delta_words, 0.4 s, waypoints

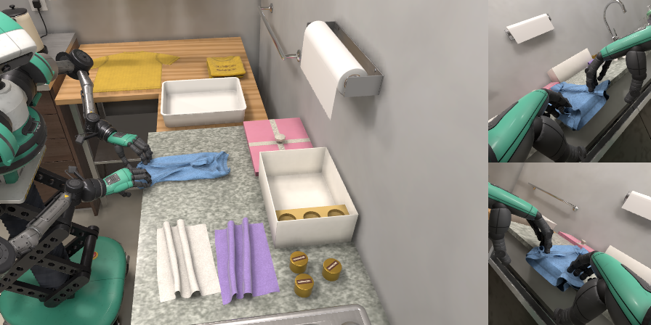R -359 894 952, 36 83 42, 72 -54 45, 67, tips 15 6 124, 21 87 125, 4 89 125, -13 88 122, -26 83 111. L -379 892 1064, 45 84 -32, -82 53 23, 68, tips 15 -5 125, 21 -88 125, 4 -88 125, -13 -88 121, -27 -90 109. Base. Camera 890, 0 64 77, 100 0 0

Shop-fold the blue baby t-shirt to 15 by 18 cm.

R right 3 up 5 away 3 cw 1 close 14t500508500i500491500m500492500r500492500l499508498 L right 4 up 5 near 2 ccw 1 close 13t500494500i500509500m500508500r500508500l500509501 B499500500
